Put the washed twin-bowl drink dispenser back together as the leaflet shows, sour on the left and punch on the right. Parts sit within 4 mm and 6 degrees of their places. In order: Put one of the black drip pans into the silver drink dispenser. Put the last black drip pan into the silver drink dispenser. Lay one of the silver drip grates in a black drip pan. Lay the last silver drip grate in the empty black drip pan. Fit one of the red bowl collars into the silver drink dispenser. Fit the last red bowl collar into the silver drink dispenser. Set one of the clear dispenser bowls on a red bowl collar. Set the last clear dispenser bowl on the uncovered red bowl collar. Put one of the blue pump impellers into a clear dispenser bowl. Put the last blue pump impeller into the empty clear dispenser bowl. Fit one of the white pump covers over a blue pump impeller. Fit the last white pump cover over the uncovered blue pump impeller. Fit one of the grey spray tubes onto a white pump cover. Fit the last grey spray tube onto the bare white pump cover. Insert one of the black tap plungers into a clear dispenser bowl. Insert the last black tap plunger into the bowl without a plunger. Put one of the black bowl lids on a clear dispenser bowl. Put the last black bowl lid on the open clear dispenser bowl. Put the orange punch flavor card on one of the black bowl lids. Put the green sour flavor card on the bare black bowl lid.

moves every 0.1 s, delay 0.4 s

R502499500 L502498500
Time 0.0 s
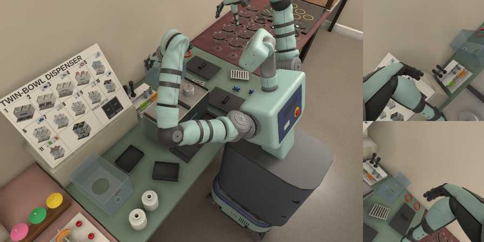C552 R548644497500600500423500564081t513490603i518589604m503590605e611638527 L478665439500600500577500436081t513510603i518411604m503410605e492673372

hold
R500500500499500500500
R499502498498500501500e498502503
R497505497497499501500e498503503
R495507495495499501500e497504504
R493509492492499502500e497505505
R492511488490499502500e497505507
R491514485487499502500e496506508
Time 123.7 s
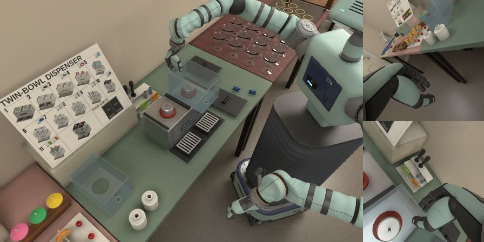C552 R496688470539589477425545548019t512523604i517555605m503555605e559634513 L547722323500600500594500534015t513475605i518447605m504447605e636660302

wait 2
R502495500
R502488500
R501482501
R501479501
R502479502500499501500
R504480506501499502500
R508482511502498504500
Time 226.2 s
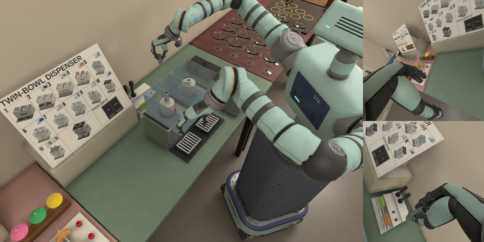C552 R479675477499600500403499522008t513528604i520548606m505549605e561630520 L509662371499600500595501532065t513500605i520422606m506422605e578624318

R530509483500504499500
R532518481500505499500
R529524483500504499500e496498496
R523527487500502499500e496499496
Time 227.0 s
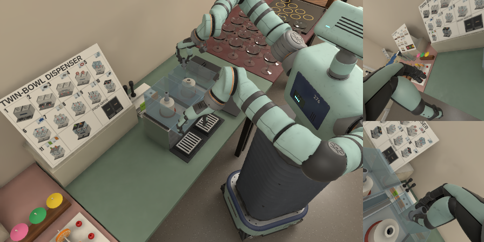C552 R504672462499600500408499538008t513528604i520548606m505549605e563625519 L509662371499600500595501532065t513500605i520422606m506422605e578624318

hold
hold
R501498499500500501500
R501498499500500503500
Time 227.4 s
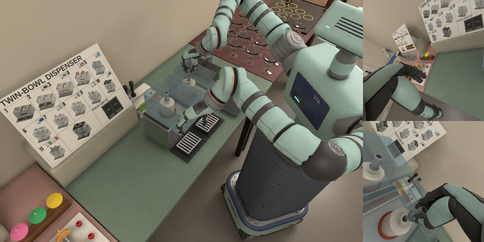C552 R508680460500600500408500539008t513528604i520548606m505549605e562626519 L509662371499600500595501532065t513500605i520422606m506422605e578624319

R502499500500500504500
R503499500500500504500
R502500500
R502501499
R502502499500500501500
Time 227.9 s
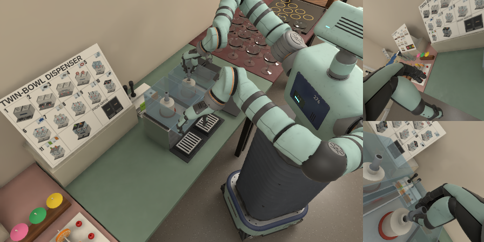C552 R508680460498600500408498539008t513528604i520548606m505549605e562626519 L509662371499600500595501532065t513500605i520422606m506422605e578624318

R501503499
R501503499
R501503499
R502503500
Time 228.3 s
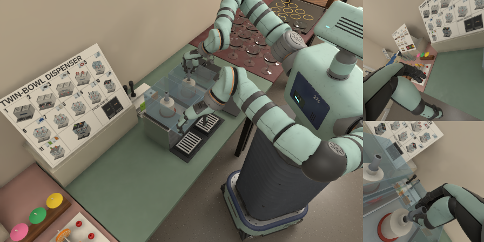C552 R509681460495600500408495539008t513528604i520548606m505549605e562627519 L509662371499600500595501532065t513500605i520422606m506422605e578624319

R502503500
R501503499
R501503499
R501502499
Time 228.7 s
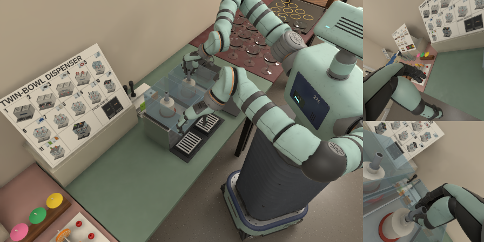C552 R509683460494600500408494539008t513528604i520548606m505549605e562627519 L509662371499600500595501532065t513500605i520422606m506422605e578624319

R502503499
R502502499t500512496i498492496
hold
hold
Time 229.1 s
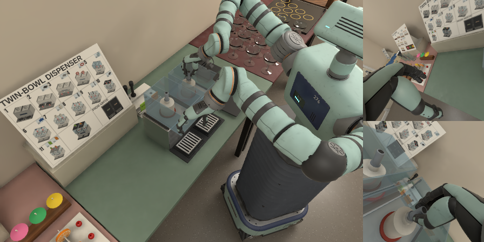C552 R509686460494600500408495539008t513528604i520548606m505549605e561628519 L509662371499600500595501532065t513500605i520422606m506422605e578624319

hold
hold
hold
hold
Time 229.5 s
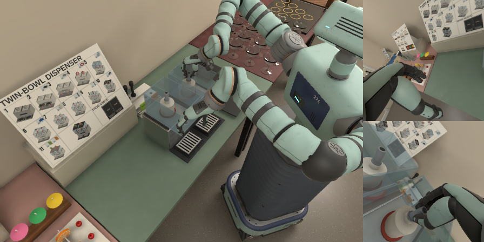C552 R509687460494600500408495539008t512528604i520548605m504549605e561629519 L509662371499600500595501532065t513500605i520422606m506422605e578624319

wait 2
Rt501508498i499495499m500496498
Rt500502500i500499500m500499500
Rt500499500i500501500m500501500
Rt500499500m500502500
Rt500499500i500502500m500502500
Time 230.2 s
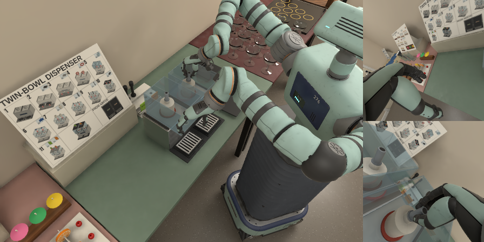C552 R509687460494600500408495539008t512528604i520548605m504549605e561629519 L509662371499600500595501532065t513500605i520422606m506422605e578624319

Rt500498500i500503500m500503500
Rt500495500i500506500m500506500
Rt501496500i500506500
Rt501498500m501504500
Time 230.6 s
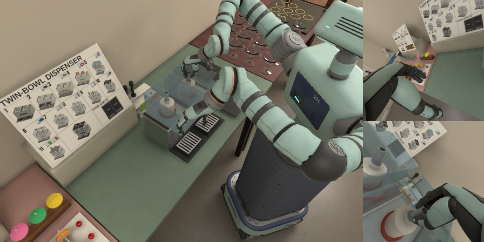C552 R509687460494600500408495539012t512525605i520550605m504550606e561629519 L509662371499600500595501532065t513500605i520422606m506422605e578624319

hold
hold
hold
hold
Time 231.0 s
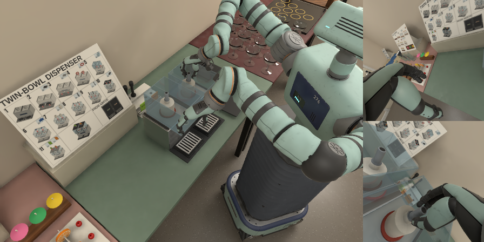C552 R509687460494600500408495539022t512522605i520556605m505556606e561629519 L509662371499600500595501532065t513500605i520422606m506422605e578624319

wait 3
R501497500
R501490500
R501483499
R498480499
R494479501
R488480506501500499500
R480482511
